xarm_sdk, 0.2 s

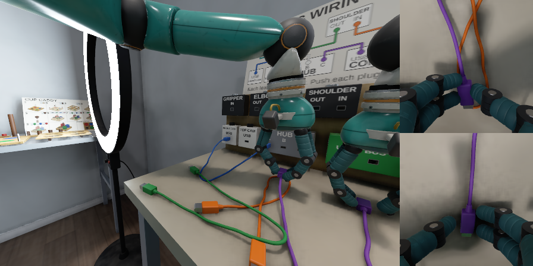R 477 -143 23, 10 -2 -99, 30 95 1, 21, tips 0 -20 146, 12 19 146, -12 18 146. L 490 -19 47, 9 -7 -99, 44 90 -2, 8, tips 0 12 144, 12 -13 145, -12 -13 146. Base. Head 23 9. Camera 181 36 167, 91 39 -16, 39 -92 0
right.set_servo_cartesian([477.3, -143.0, 22.5, 179.5, 6.1, 162.4])
right.set_gripper_position(144)
right.move_thumb(0.0, -20.0, 145.7)
right.move_index(11.5, 18.7, 146.5)
right.move_middle(-11.5, 18.1, 146.4)
left.set_servo_cartesian([490.1, -19.1, 46.5, -178.7, 6.3, 154.1])
left.set_gripper_position(54)
left.move_thumb(0.0, 12.4, 144.2)
left.move_index(11.5, -12.6, 145.5)
left.move_middle(-11.5, -13.0, 146.3)
base.move(0.0, 0.0, 0.0)
head.move(23.0, 9.3)

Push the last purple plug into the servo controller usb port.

right.set_servo_cartesian([477.3, -143.0, 16.5, 179.4, 6.1, 162.4])
right.set_gripper_position(146)
right.move_thumb(0.0, -20.7, 146.1)
right.move_index(11.5, 18.5, 146.3)
right.move_middle(-11.5, 18.0, 146.4)
left.set_servo_cartesian([490.0, -19.1, 46.6, -178.7, 6.3, 154.1])
left.set_gripper_position(0)
left.move_thumb(0.0, -5.8, 135.1)
left.move_index(11.5, 1.6, 139.4)
left.move_middle(-11.5, 2.3, 139.4)
base.move(0.1, 0.0, 0.0)
head.move(22.9, 9.3)
